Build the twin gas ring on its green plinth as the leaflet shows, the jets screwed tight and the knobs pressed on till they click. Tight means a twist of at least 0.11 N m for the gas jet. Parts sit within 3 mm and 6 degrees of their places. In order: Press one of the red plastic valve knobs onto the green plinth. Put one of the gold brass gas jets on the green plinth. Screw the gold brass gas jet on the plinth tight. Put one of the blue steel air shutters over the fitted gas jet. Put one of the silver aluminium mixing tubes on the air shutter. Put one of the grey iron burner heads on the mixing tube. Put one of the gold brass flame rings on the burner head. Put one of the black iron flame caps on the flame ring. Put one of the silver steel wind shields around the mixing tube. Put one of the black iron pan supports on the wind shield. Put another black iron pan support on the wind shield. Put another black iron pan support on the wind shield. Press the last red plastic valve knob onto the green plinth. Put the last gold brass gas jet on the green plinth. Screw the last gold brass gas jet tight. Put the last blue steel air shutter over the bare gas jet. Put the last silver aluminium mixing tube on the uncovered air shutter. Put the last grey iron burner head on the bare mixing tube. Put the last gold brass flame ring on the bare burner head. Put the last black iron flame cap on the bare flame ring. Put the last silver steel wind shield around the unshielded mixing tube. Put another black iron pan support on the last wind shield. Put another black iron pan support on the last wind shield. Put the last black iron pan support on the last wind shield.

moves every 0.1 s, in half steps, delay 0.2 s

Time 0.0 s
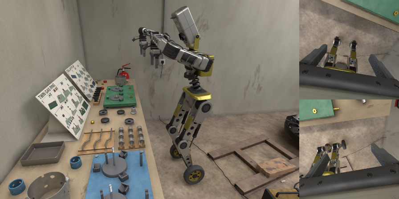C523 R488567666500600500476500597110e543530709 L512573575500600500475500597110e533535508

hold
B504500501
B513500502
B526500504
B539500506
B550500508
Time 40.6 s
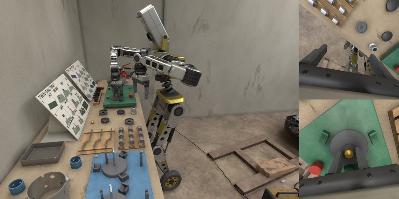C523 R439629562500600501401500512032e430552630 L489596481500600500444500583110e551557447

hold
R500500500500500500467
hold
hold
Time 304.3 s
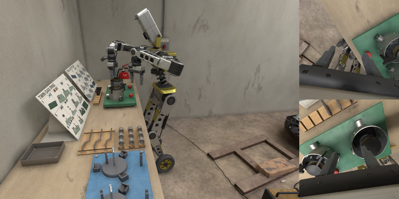C523 R426602597500600501513499599061e426545670 L480596536500600499419500559071e541559501

R449524484499562501500
R449526484499560501500
R449528484499560501500
R449530484499562501500e505512472
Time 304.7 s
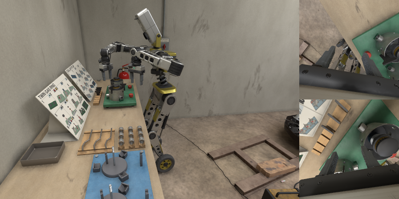C523 R414606594500600500556500583061e426548665 L480596536500600499419500559071e541559501

R450530483500560500500
R453530486500558500500
R457532487499556501500
R461532488500548503500
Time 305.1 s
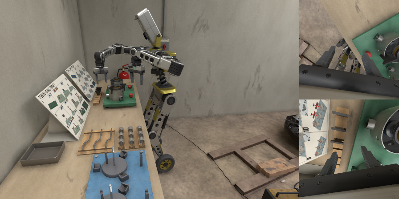C523 R403613590501600500587499550061e427551659 L480596536500600499419500559071e541559501

R469530490501538501500
R477528492500526500500
R486526495499514501500
R493516499
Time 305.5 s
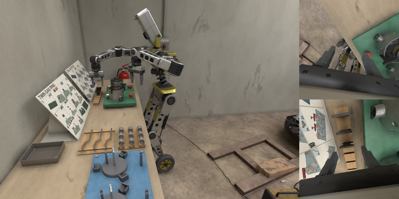C523 R396619588500600501598499518061e430557651 L480596536500600499419500559071e541559501

hold
R500500500500500500500
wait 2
R500510500
R500522500
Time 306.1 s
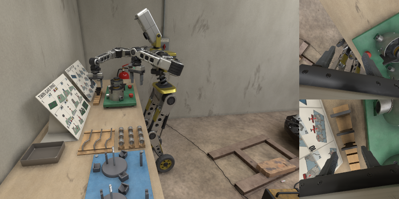C523 R394622588500600500599500514061e430559650 L480596536500600500419500559071e541559501

R500528500
R500528500
R500522500
R500516500
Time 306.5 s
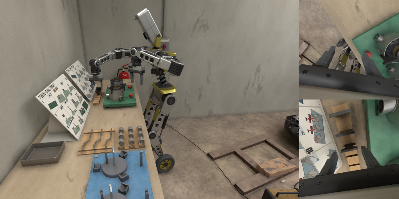C523 R394626588500600500599500514061e430561649 L480596536500600500419500559071e541559501

R500508500
R500504500500502500500
hold
R500500500500500500460
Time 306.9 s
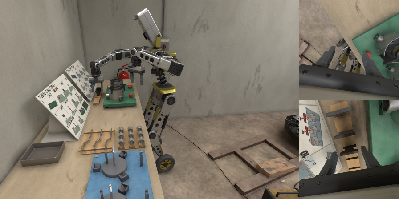C523 R395630588500600500599500514061e431563649 L480596536500600500419500559071e541559501

R500500500500500500460
R500500500500500500460
R500500500500500500490
R500498500500500500490
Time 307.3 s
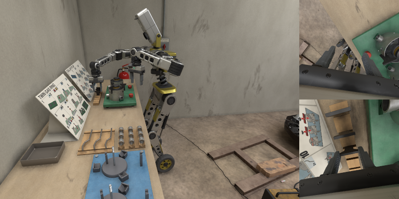C523 R395630588500600500599500514047e431563649 L480596536500600500419500559071e541559501

R500498500500500500490
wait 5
R500486500
R500468500
R503446503
R509428503
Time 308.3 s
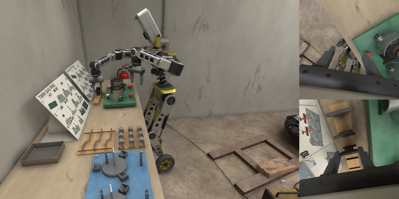C523 R395629588500600500599500514047e431563649 L480596536500600500419500559071e541559501

R520414511
R536410520
R552414530
R565424536
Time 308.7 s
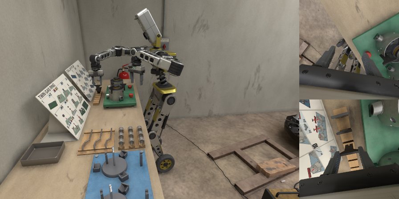C523 R397614589500600500599500514047e429554653 L480596536500600500419500559071e541559501

R575436540
R582446544e500452561
R585456547
R588462547
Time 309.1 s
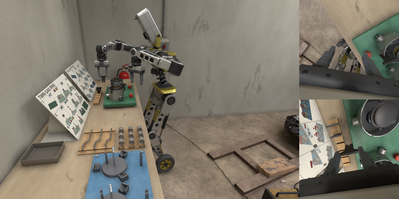C523 R410598596499600500599501514047e427543666 L480596536500600500419500559071e541559501

R589470548
R590480550
R586500549
R576520542
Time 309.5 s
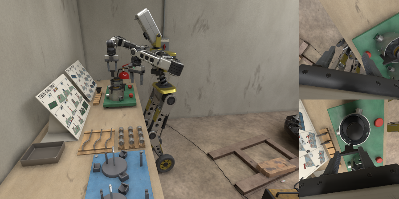C523 R428589606499600500599501514047e428535678 L480596536500600500419500559071e541559501

R553538528
R530546515
R513540507e496510499
R504528501
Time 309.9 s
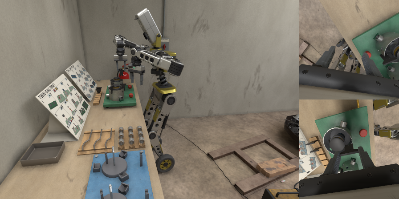C523 R443591614499600500599501514047e429534685 L480596536500600500419500559071e541559501

R500514500
R500506500
hold
hold
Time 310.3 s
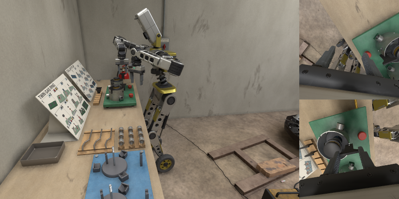C523 R445599615500600500599500514047e428536685 L480596536500600500419500559071e541559501

hold
R500500500
R500504500500498500500
R500508500
R500510500
R500510500
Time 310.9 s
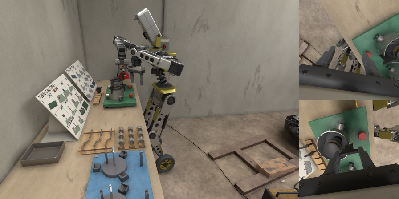C523 R445600616500600500599500514047e428536685 L480596536500600500419500559071e541559501

R500512500
R500512500
R500512500
R500510500
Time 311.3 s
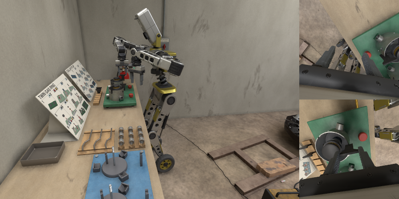C523 R445602616500600500599500514047e427538685 L480596536500600500419500559071e541559501

R500510500
R500512500
R501510501
hold
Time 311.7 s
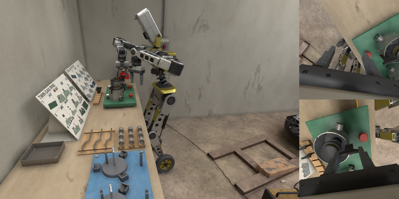C523 R445605616500600500599500514047e427539685 L480596536500600500419500559071e541559501

R500500500
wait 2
R500498500
R500496500
R499498499
R499502499
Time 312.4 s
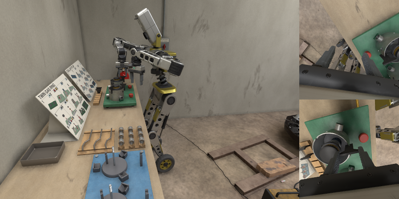C523 R445606616500600500599500514047e427540684 L480596536500600500419500559071e541559501

R500504500
hold
hold
hold
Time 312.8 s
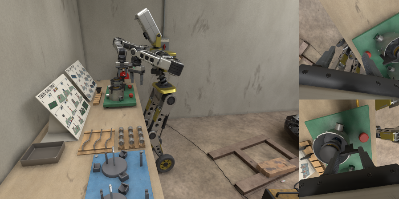C523 R445606615500600500599500514047e427540684 L480596536500600500419500559071e541559501

R500500500500500500515
hold
hold
hold
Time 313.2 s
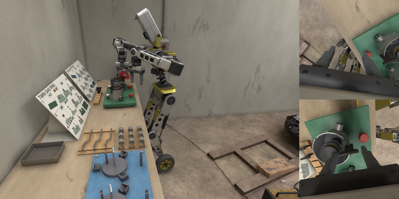C523 R445606615500600500599500514062e427540684 L480596536500600500419500559071e541559501

R500496500
R500490500
R500484500
R500476500
